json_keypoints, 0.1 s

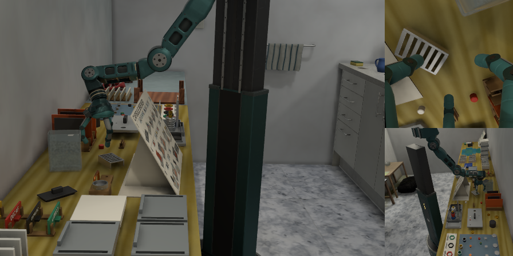R 420 -233 81, 3 0 -100, -16 -99 -1, 88, tips 0 -52 152, 46 26 153, -46 26 153. Base. Camera 1470 1143 620, -72 -63 -27, -66 75 3
{"arm": {"points": [416.7, -233.3, 200.9, 428.8, -179.5, 81.4, 411.3, -286.3, 80.5], "thumb": [0.0, -51.6, 152.2], "index": [45.7, 26.4, 152.7], "middle": [-45.7, 26.4, 152.5]}, "base": [0.0, 0.0, 0.000]}

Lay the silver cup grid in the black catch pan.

{"arm": {"points": [412.5, -226.6, 196.8, 413.4, -175.0, 77.3, 422.5, -275.3, 76.5], "thumb": [0.0, -50.6, 152.2], "index": [43.7, 25.4, 152.7], "middle": [-43.7, 25.4, 152.5]}, "base": [-0.2, 0.0, 0.000]}
